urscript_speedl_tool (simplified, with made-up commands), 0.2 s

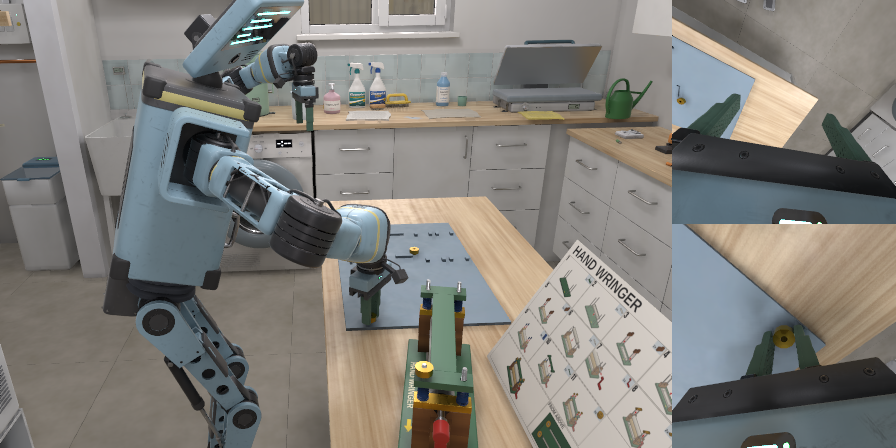R 70 665 1056, 0 100 0, -55 0 -84, 26. L -105 354 1698, 0 100 0, -32 0 95, 110. Base. Camera 689, -1 38 92, 100 1 0

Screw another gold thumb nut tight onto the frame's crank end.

right: speedl(in_tool([0.011, 0.008, -0.103, 0.00, 0.00, -0.13]), a=5)
right: rq_move(255)
left: speedl(in_tool([0.000, 0.000, 0.000, 0.00, 0.00, 0.00]), a=5)
left: rq_move(0)
set_base([0.000, 0.000, 0.00])
